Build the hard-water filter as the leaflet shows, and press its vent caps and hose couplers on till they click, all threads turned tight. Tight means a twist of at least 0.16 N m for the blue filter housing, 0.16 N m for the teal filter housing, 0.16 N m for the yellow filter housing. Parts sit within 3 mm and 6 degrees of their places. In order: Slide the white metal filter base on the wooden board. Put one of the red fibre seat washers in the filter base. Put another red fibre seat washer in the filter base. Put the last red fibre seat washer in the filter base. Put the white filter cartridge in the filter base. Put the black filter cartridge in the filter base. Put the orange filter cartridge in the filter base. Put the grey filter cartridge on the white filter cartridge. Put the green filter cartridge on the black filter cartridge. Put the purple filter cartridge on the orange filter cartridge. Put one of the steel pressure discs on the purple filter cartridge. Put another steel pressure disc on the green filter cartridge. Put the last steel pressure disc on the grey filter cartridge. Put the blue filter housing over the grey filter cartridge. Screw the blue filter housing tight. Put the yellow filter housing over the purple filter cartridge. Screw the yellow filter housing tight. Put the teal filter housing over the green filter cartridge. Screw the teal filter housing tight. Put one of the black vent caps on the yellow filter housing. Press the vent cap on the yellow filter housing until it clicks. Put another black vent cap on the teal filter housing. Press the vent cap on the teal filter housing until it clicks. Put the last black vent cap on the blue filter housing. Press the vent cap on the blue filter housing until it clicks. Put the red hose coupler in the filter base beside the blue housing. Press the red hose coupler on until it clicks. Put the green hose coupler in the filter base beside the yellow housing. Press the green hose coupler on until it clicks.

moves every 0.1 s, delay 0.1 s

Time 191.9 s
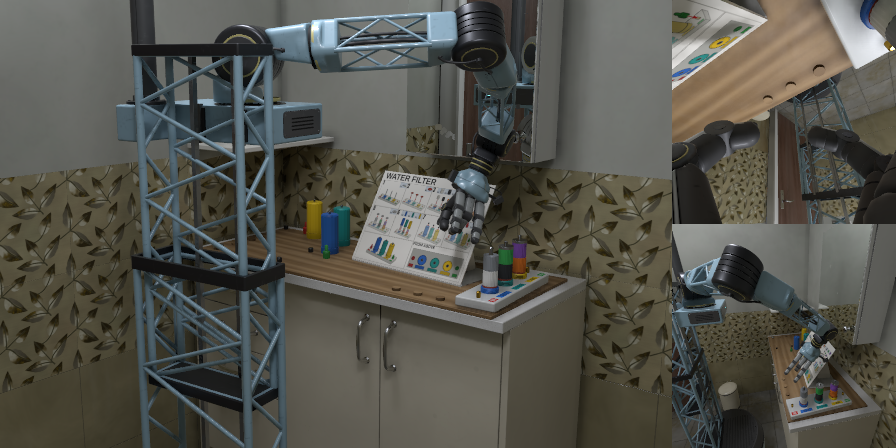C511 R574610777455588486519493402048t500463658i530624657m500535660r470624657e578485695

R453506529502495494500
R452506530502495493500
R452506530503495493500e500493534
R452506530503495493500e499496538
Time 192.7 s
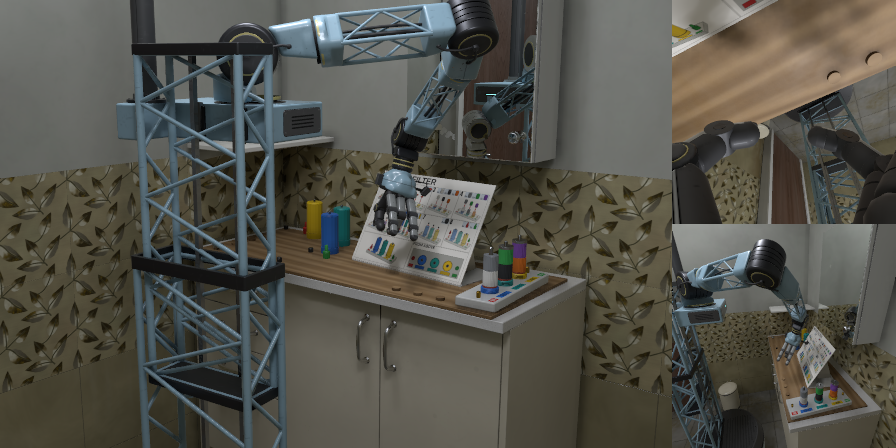C511 R535616803476596486532494405048t500463658i530624657m500535660r470624657e577479724

R453506530503495493500e488499553
R453507529503495494500e485501554
R453506529503495494500e482502555
R453506530504495494500e480503554
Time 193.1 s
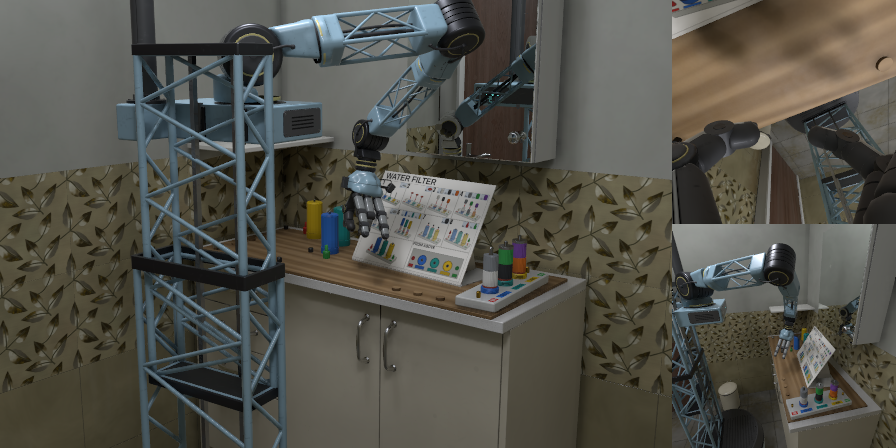C511 R515619815487598488539494408048t500463658i530624657m500535660r470624657e572478747

R453507530504495494500e477506554
R452507529504495493500e473508555
R452506529504495493500e471508553
R453506529504495494500e468509551
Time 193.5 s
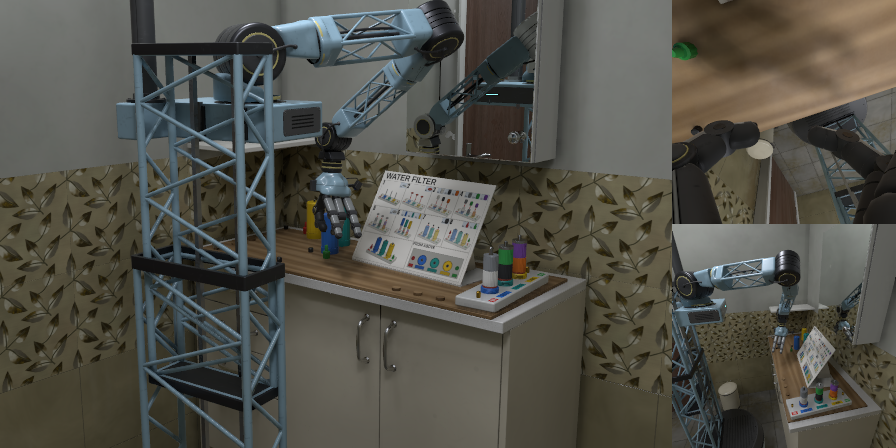C511 R495622828497600493545495411048t500463658i530624657m500535660r470624657e562481771

R454506529504495494500e464510550
R453507529504495494500e461512549
R452507529504495494500e460513546
R452506529505495494500e457512544
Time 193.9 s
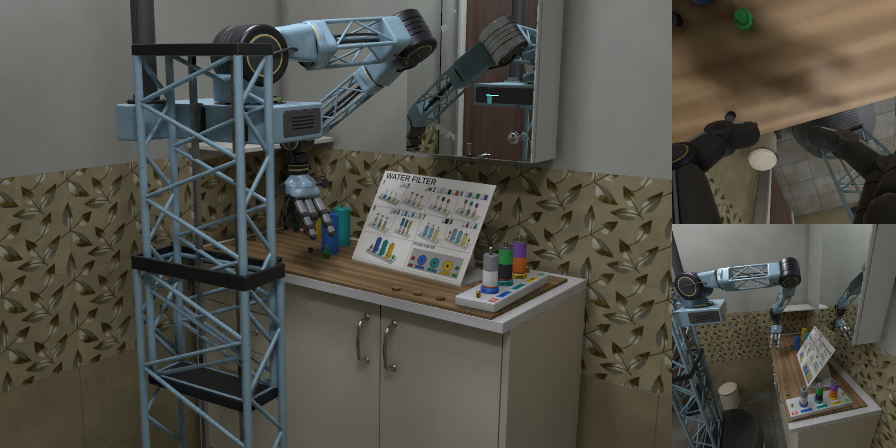C511 R475624841506600498551495414048t500463658i530624657m500535660r470624657e547485792

R453506529505495494500e456510541
R453507529505494494500e453511539
R454507530505494495500e451512536
R454507529505495495500
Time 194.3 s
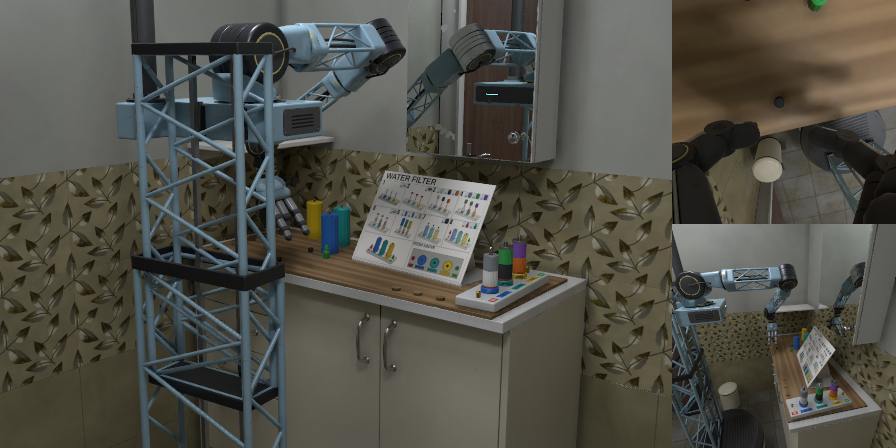C511 R455627854515599505557496418048t500463658i530624657m500535660r470624657e528490810

R454506530505495495500e451513529
R455507531505495494500
R456507533505495495500
R456507533505496496500
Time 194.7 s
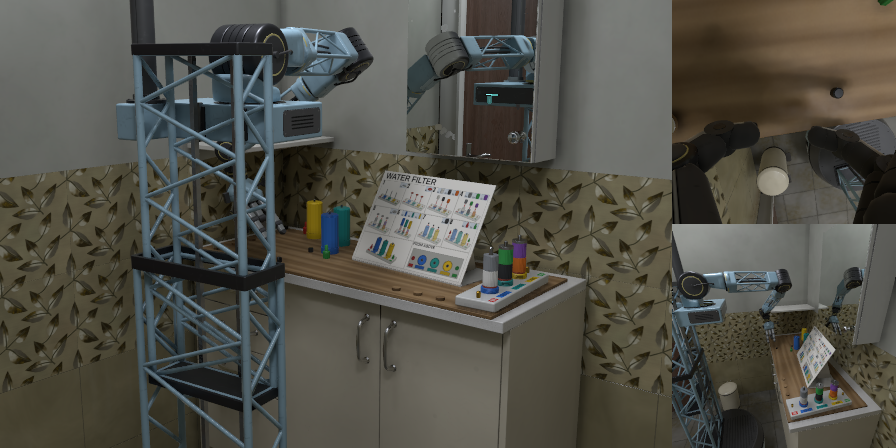C511 R436630867522597512563496422048t500463658i530624657m500535660r470624657e507495823

R457508533505496496500
R458508534505495495500e450516514
R459508534505495495500
R460508532505496496500
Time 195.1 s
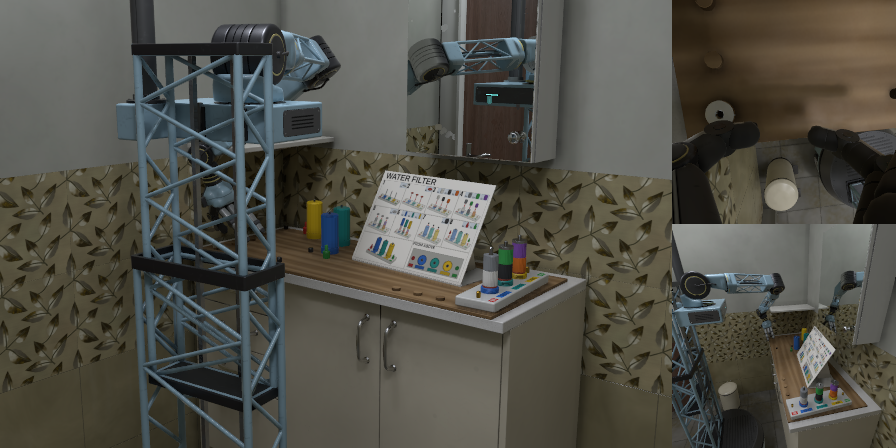C511 R417633882527594519567496426048t500463658i530624657m500535660r470624657e484501831

R468509527504497497500
R479511521504497498500
R490508513
hold
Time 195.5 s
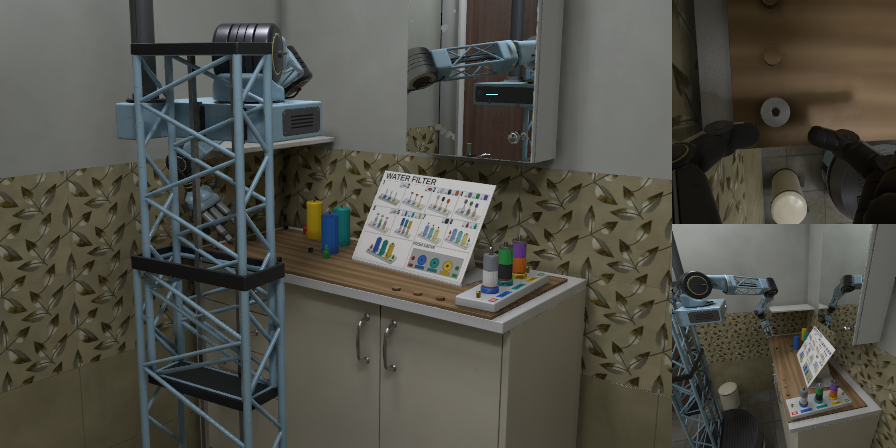C511 R403637893531591525571496429048t500463658i530624657m500535660r470624657e466507833

hold
hold
hold
hold
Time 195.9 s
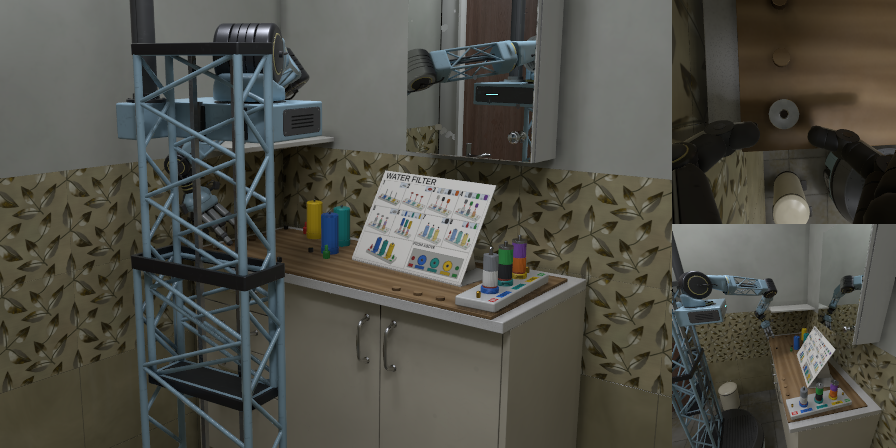C511 R403638895531591527571497430048t500463658i530624657m500535660r470624657e465508833

R501500500
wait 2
R504509502
R508517505
R509521506
